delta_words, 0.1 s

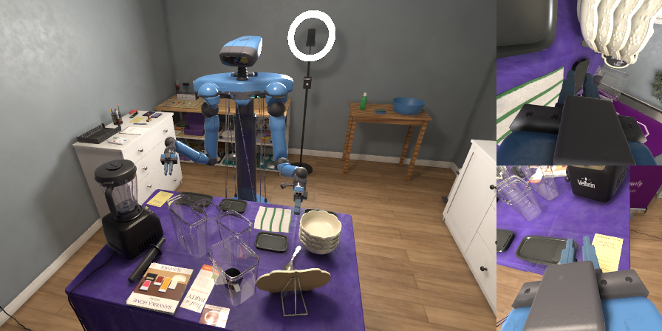R -500 860 1417, 6 48 -87, -100 0 -7, 16. L 232 929 1120, -19 51 -84, -11 -86 -50, 18. Base. Camera 1017, -1 50 87, 100 2 0

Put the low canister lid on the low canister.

R right 0 tipaway 0 L right 0 tipaway 0 B480463495
